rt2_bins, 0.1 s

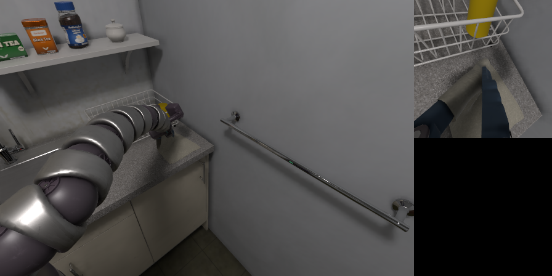R 703 467 947, 44 50 -74, 90 -28 35, 2. Camera 280 -317 1594, 52 60 -61, 76 -65 0

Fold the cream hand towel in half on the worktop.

0 129 128 128 128 139 136 255
